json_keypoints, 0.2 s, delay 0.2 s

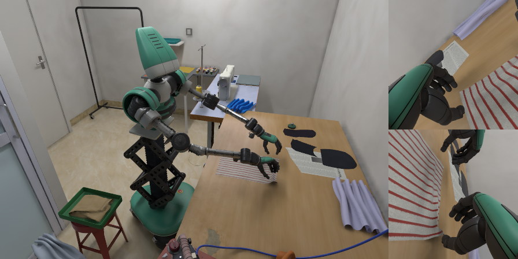R 747 -122 858, 56 -6 -83, 36 92 18, 37, tips 15 21 124, 21 73 125, 4 73 125, -13 74 122, -28 76 109. L 745 94 853, 27 -1 -96, -96 5 -27, 37, tips 15 -21 124, 21 -73 125, 4 -73 125, -13 -74 121, -27 -76 109. Base. Camera 703 -1200 1731, -30 81 -51, 94 34 -1
{"right": {"points": [680.1, -114.5, 957.4, 736.4, -148.0, 852.9, 757.1, -95.6, 862.9], "thumb": [15.4, 20.7, 124.4], "index": [20.9, 73.2, 125.0], "middle": [4.3, 72.8, 125.0], "ring": [-12.6, 73.6, 121.6], "little": [-27.5, 75.7, 109.4]}, "left": {"points": [712.9, 95.6, 968.8, 717.2, 95.6, 845.5, 772.5, 92.4, 860.8], "thumb": [15.3, -20.7, 124.2], "index": [20.8, -73.3, 125.3], "middle": [4.0, -73.1, 125.2], "ring": [-12.6, -73.6, 121.5], "little": [-27.4, -75.5, 109.0]}, "base": [0.0, 0.0, 0.000]}

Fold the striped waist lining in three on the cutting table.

{"right": {"points": [680.5, -117.6, 975.3, 732.4, -149.6, 868.0, 754.9, -98.1, 878.8], "thumb": [15.4, 20.8, 124.4], "middle": [3.6, 73.1, 124.7], "ring": [-12.5, 72.8, 121.4], "little": [-27.1, 76.0, 109.2]}, "left": {"points": [709.2, 98.4, 983.7, 714.7, 97.4, 860.5, 769.6, 94.5, 876.2], "thumb": [15.2, -20.9, 124.3], "index": [21.2, -73.5, 125.4], "middle": [4.2, -73.0, 125.6], "ring": [-12.6, -73.6, 121.4], "little": [-27.2, -75.1, 108.9]}, "base": [-0.2, 0.1, 0.000]}
